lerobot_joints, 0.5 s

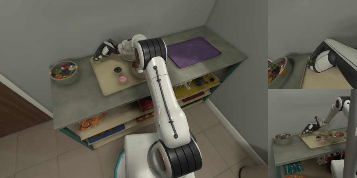R joints -12 56 73 -78 -48 143, 788 380 59, -18 80 -57, 98 22 -1, 5, tips 23 48 177, 23 85 178, 9 62 105, -14 57 94, -31 55 85. Torso joints 461. Camera 14 152 716, 56 -4 -82, -8 -100 0
{"j1.pos": -11.7, "j2.pos": 55.5, "j3.pos": 72.8, "j4.pos": -77.5, "j5.pos": -48.2, "j6.pos": 142.9, "grip.pos": 3, "thumb_x.pos": 22.7, "thumb_y.pos": 47.6, "thumb_z.pos": 177.1, "index_x.pos": 22.6, "index_y.pos": 85.4, "index_z.pos": 177.8, "middle_x.pos": 8.8, "middle_y.pos": 61.8, "middle_z.pos": 105.2, "ring_x.pos": -14.2, "ring_y.pos": 57.0, "ring_z.pos": 93.6, "little_x.pos": -30.7, "little_y.pos": 55.1, "little_z.pos": 84.5, "t1.pos": 461.0}

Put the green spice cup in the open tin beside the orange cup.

{"j1.pos": -11.7, "j2.pos": 55.5, "j3.pos": 72.8, "j4.pos": -77.5, "j5.pos": -48.1, "j6.pos": 142.6, "grip.pos": 0, "thumb_x.pos": 21.5, "thumb_y.pos": 51.8, "thumb_z.pos": 176.2, "index_x.pos": 22.7, "index_y.pos": 80.3, "index_z.pos": 177.9, "middle_x.pos": 8.4, "middle_y.pos": 61.2, "middle_z.pos": 104.8, "ring_x.pos": -14.3, "ring_y.pos": 57.1, "ring_z.pos": 93.5, "little_x.pos": -30.4, "little_y.pos": 55.1, "little_z.pos": 84.7, "t1.pos": 460.9}
